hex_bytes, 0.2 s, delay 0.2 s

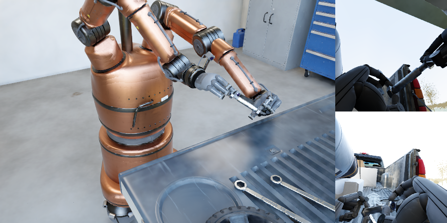R 175 338 634, 81 44 -39, -9 -55 -83, 6, tips 15 25 90, 15 50 92, 5 37 56, -8 34 51. L 228 372 600, -59 10 -80, -37 85 38, 7, tips 14 -25 90, 15 -52 91, 5 -38 52, -8 -36 47. Camera 1326, 0 52 85, 100 1 0

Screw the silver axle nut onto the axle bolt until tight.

7F57F380580E800CFAFFF8008008008008008008008077ED8008007F3800800800800800800FFF800800800800800800800800800800800800
